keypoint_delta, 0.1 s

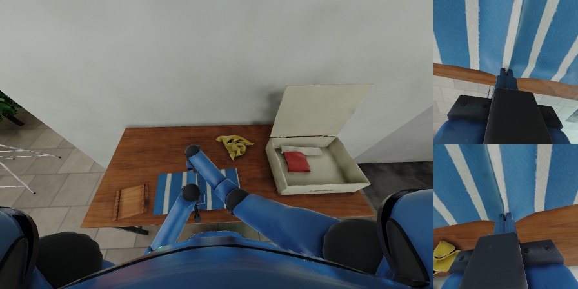R -119 817 405, -1 100 6, -100 0 -8, 4. L -105 810 207, 0 100 7, 100 -1 8, 4. Base. Camera 873, 0 80 60, 100 0 0

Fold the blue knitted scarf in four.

R497478500495499507504499508 L492475500494499510502498512 B500500500
